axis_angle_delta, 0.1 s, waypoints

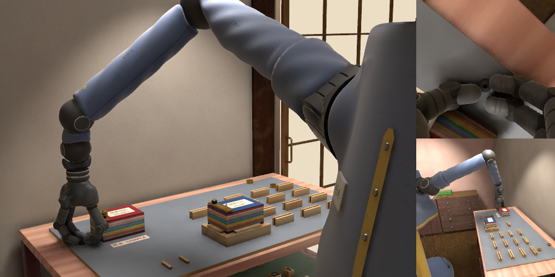R 634 -730 13, 0 0 -100, 91 -42 0, 6, tips 0 -17 159, 15 14 160, -15 10 159. Base. Camera 381 585 552, -7 -98 -20, -100 8 -2

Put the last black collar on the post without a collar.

position: 0.0 0.0 0.7; rotation: 0.37 0.32 -0.87 0.4; gripper: 0.3; thumb: 0.0 0.2 -0.1; index: 0.0 -0.3 -0.1; middle: 0.0 0.0 0.0
base: 0.1 0.0 0.0
